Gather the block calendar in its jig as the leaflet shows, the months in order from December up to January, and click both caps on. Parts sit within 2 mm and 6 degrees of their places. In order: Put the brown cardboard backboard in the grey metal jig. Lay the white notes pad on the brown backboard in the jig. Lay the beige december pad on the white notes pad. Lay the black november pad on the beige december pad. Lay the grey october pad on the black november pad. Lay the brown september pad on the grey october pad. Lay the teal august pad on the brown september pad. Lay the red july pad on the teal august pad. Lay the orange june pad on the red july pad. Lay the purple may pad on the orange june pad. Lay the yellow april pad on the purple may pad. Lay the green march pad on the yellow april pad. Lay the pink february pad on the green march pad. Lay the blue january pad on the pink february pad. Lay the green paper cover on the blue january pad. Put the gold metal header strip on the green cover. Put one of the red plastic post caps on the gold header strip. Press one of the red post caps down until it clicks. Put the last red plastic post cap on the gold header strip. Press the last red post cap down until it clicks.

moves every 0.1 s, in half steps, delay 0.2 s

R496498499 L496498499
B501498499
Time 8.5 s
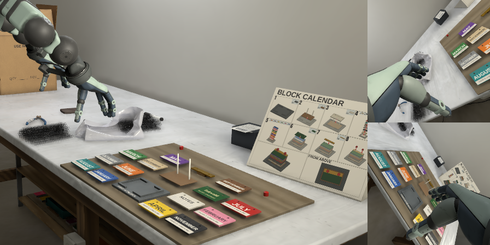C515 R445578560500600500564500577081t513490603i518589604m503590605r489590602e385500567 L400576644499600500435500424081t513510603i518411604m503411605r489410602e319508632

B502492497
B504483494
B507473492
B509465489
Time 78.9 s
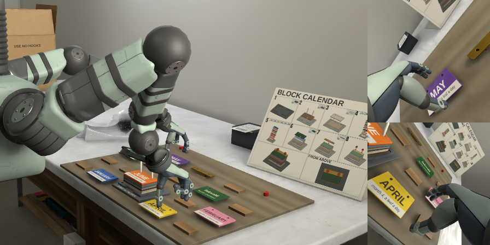C515 R499625538501600501579499561067t512500604i520578605m506579605r492534555e493525480 L501633651500600501421501439066t513500605i520421605m505422605r492466556e420550618

L496512499500500500500
Lt499495500i500506500m500505500
Lt499495500i500505500m500505500
L498500499t499500500i500501500m500505500
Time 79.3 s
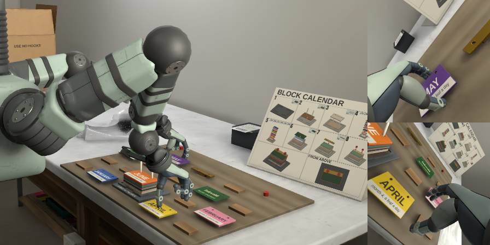C515 R499625538501600501579499561067t512500604i520578605m506579605r492534555e493525480 L501637651500600501420501439057t513496605i520426605m505426605r492466556e421554618

Lt500497500i500501500m500501500
Lt501492500i500503500m500502500r500500498
L496496499
L495478496r500500497
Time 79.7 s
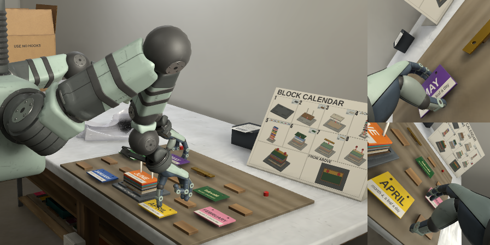C515 R499625538501600501579499561067t512500604i520578605m505579605r492534555e493525480 L501638651500600501421501439056t512496604i520428605m505428605r492466556e421554618

L491458488i500504500m500503499
L480446464r500500498e475450509
L466450436r500500498
L457458418
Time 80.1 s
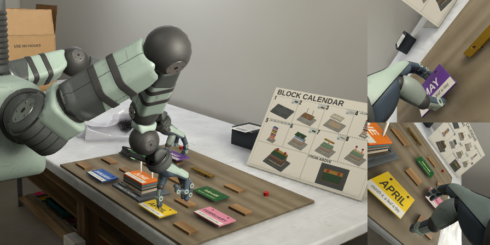C515 R499626538501600501579499561067t512500604i520578605m506579605r492534555e493525480 L500632649500600501421501439055t513495604i520428605m505428605r492466553e420550618

L455466411r500500498
L455470411
L455470411
L455470411m500503500r500499499
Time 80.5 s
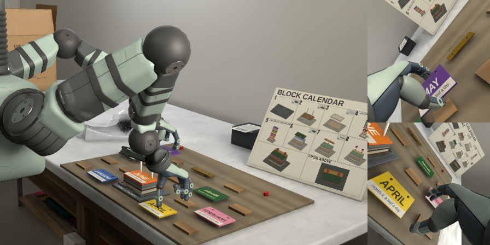C515 R499625538501600501579499561067t512500604i520578605m506579605r492534555e493525480 L492624632501600501420501439055t513495604i520428605m505428605r492466551e414537619

L453472410
L453476410
L453482410
L453488410e509478469
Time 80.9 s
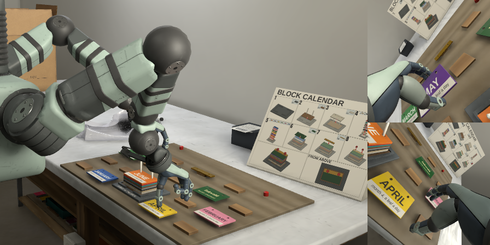C515 R499625538501600501579499561067t512500604i520578605m506579605r492534555e493525480 L483618614501600501420501439055t513495604i520428605m505428605r492465549e411527615

L455494414
L463500433
L474500452
L486500476
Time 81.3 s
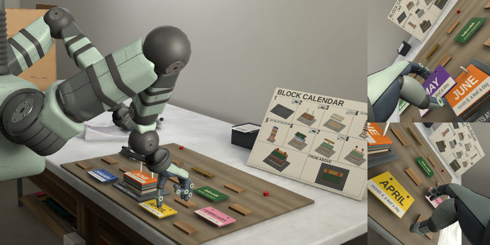C515 R499625538501600501579499561067t512500604i520578605m506579605r492534555e493525480 L473616595501600501420501439055t513495604i520428605m505428605r492465549e412522608

hold
hold
L497498500
L500498497
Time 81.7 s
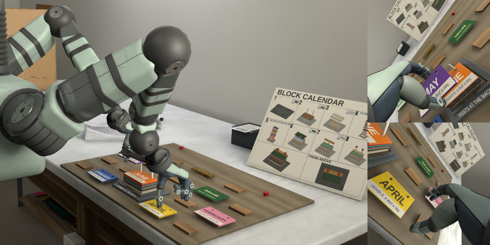C515 R499625538501600501579499561067t512500604i520578605m506579605r492534555e493525480 L471616591500600501420501439055t513495604i520428605m505428605r492465549e414520604

L510500485502500501500
L521502473
L523506470502500501500
L518508476
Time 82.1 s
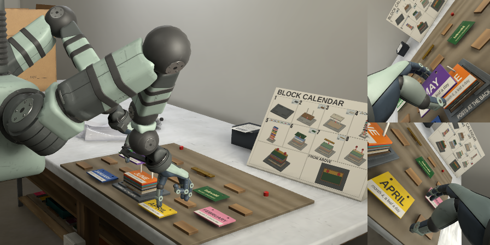C515 R499625538501600501579499561067t512500604i520578605m506579605r492534555e493525480 L472616590500600501420501439055t513495604i520428605m505428605r492465549e415520603

L508508486
L501508496
L497510500
L496514502
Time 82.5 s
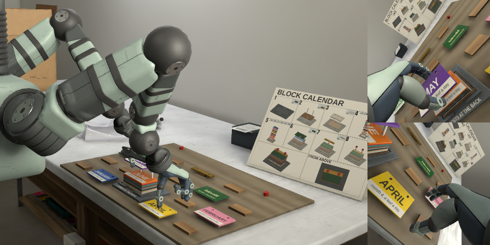C515 R499626538501600501579499561067t512500604i520578605m506579605r492534555e493525480 L476618585499600502420501439055t513495604i520428605m505428605r492465549e419522598

L497522500
L497530500
L499532502
L497530500t501494500i499503500m500502500
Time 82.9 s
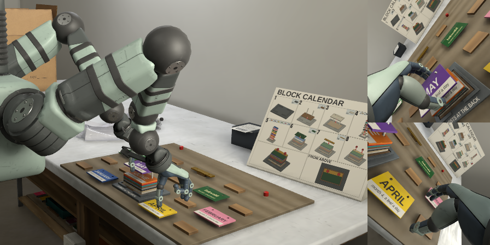C515 R499625538501600501579499561067t512500604i520578605m506579605r492534555e493525480 L476621585499600502420501439055t513495604i520428605m505428605r492465549e421524598

L494520501t500498500i500501500m500501500
L494510501t500501500i500499500m500499500
L494504501
Lt500501500i500499500m500499500
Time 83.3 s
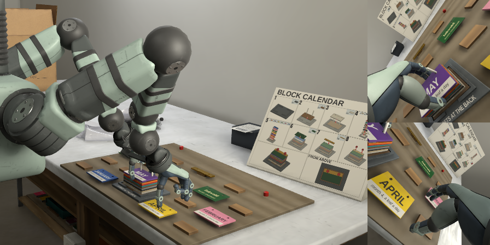C515 R499626538501600501579499561067t512500604i520578605m506579605r492534555e493525480 L476628585499600502420501439055t513495604i520427605m505427605r492465549e424528597

Lt500501500i500499500m500499500
Lt500503500i500497500m500497500
Lt500504500i500495500m500495500r500501502
Lm500496500r500501504
Lr500501504
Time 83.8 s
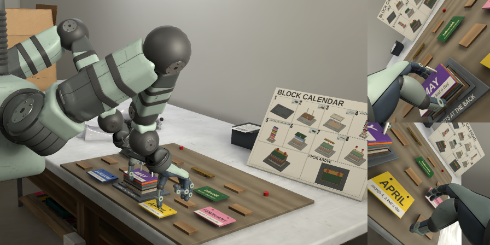C515 R499625538501600501579499561067t512500604i520578605m506579605r492534555e493525480 L476628585499600502420501439060t513498604i520425605m505425605r492465549e424529597

L497490500r500500504
L497466500
R493500505 L497444508
R481504521 L491438534
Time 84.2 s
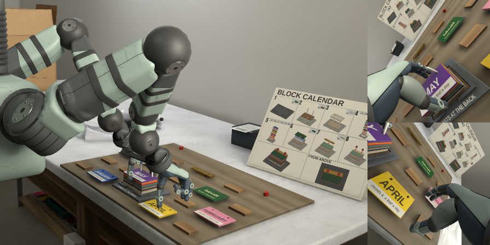C515 R499626538501600501579499561067t512500604i520578605m506579605r492534555e493525480 L476627585499600502420501439066t513500604i520421605m505422605r492466554e424528597

R468508538 L485448562e448476553
R456512557 L481472586
R454518558501500498500 L481496599498500499500
R463524544 L481510602
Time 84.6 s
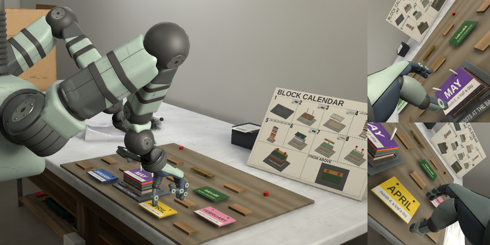C515 R495627543501600501579499561067t512500604i520578605m505579605r492534555e492523489 L474616594500600502421501439066t513500604i520421605m505422605r492466555e415521603

R477528526 L481514599
R490532510 L482514598
R496532502t500503500i500497500m500498500 L481516599
R498522499t500506500i500494500m500495500 L481516599498500499500
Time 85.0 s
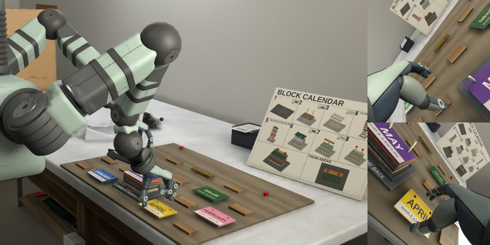C515 R488632552501600501579498561067t512500604i520578605m506579605r492534555e489525509 L471618615500600502420501439066t513500604i520421605m505422605r492466555e405523617

R498512499 L481518602
Rt500506500i500494500m500495500 L481516599
Rt500506500i500494500m500495500 L481516599e460536538
Rt500501500i500499500m500495500 L480516596501500498500e467536533
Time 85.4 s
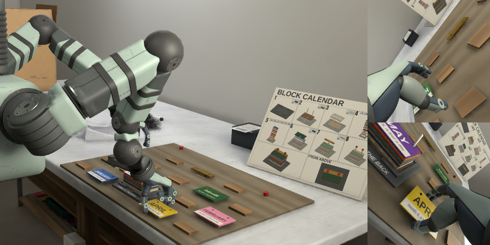C515 R488637552501600502579498561058t512504604i520574605m505575605r492534555e490529513 L468621634500600501421500439066t513500604i520421605m505422605r492466555e394528628

Rt500502500i499499500m500499499 L482516588
Rt501508500i499497500m500498499r500500499 L487512571
Rt501509500r500500497 L491506547
Ri500496500 L496502522
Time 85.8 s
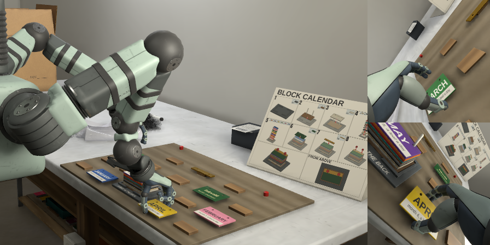C515 R488637552501600502579498561056t512504604i520572605m505572605r492534555e490529513 L464625654500600501420501439066t513500604i520421605m505422605r492466555e387534634

Rt500508500i500495500m500497500
Rr500500498
Rr500500498
hold
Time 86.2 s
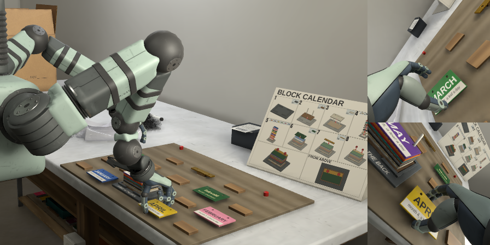C515 R488637552501600502579498561055t513505604i520572605m506573605r492534552e490529513 L463626661500600501421501439066t513500604i520421605m505422605r492466555e386536635

Rr500501498
hold
L501498496
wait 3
R497476500
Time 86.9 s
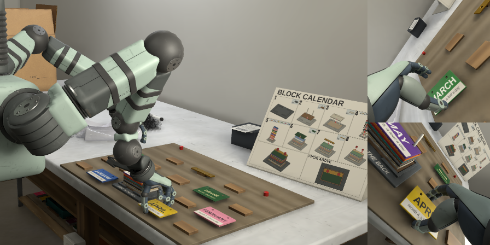C515 R488637552501600502579498561054t512505604i520572605m506573605r492535549e490529513 L463626661500600501421501439066t513500604i520421605m505422605r492466555e386536635

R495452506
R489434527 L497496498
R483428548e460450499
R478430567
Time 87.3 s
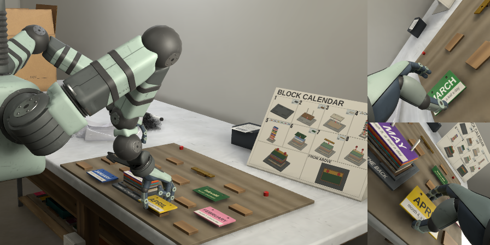C515 R488632553501600502579498561054t512505604i520572605m506573605r492535549e488525511 L463626661500600501421501439066t513500604i520421605m505422605r492466555e386536635

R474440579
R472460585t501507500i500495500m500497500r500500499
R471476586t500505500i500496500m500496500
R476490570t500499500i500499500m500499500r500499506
